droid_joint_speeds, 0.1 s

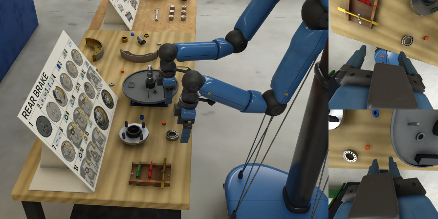R joints -25 28 73 0 -102 16, 554 4 960, 0 0 -100, 16 -99 0, 32. L joints 5 9 109 0 -110 0, 501 253 997, 13 1 -99, 8 -100 0, 94. Torso joints 791. Base. Camera 560 1415 2038, 1 -78 -63, -100 0 -1

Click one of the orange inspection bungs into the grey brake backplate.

[-0.27, 0.40, -1.01, -0.08, 0.62, 0.13, 0.66, 0.00, 0.00, 0.01, 0.00, 0.00, 0.00, 0.00, 0.000, 0.000, 0.000, 0.00]
